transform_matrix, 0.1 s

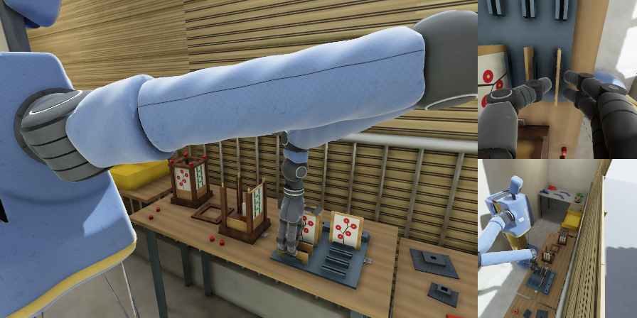R 572 -350 55, -1 0 -100, -98 -22 1, 18, tips 0 -21 177, 15 19 178, -15 19 178. Base. Camera -55 -762 595, 67 68 -31, 70 -71 -4
matrix: 0.219 -0.976 -0.014 0.572 -0.976 -0.219 0.002 -0.350 -0.005 0.014 -1.000 0.055; gripper: 0.018; thumb: 0.000 -0.021 0.177; index: 0.015 0.019 0.178; middle: -0.015 0.019 0.178
base: 0.000 0.000 0.000

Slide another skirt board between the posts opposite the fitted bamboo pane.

matrix: 0.219 -0.976 -0.008 0.572 -0.976 -0.219 0.001 -0.353 -0.002 0.007 -1.000 0.038; thumb: 0.000 -0.021 0.176
